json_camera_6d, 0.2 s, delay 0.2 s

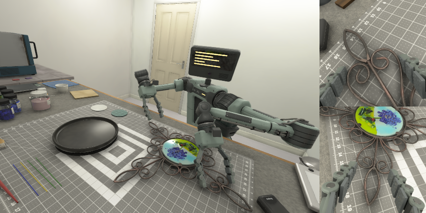R -23 44 740, 32 91 -28, -84 13 -53, 58. L 185 240 471, 8 93 -36, -97 -1 -24, 90. Camera 403, 11 -92 -39
{"right": {"position": [-0.023, 0.044, 0.740], "rotation": [0.438, -0.403, -0.803, -0.840, 0.134, -0.525], "gripper": 0.058}, "left": {"position": [0.185, 0.240, 0.471], "rotation": [0.231, -0.366, -0.901, -0.970, -0.010, -0.244], "gripper": 0.090}}

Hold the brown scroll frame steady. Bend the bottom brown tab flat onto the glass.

{"right": {"position": [-0.039, 0.039, 0.750], "rotation": [0.467, -0.383, -0.797, -0.821, 0.148, -0.552], "gripper": 0.058}, "left": {"position": [0.185, 0.240, 0.471], "rotation": [0.231, -0.366, -0.901, -0.970, -0.008, -0.245], "gripper": 0.080}}
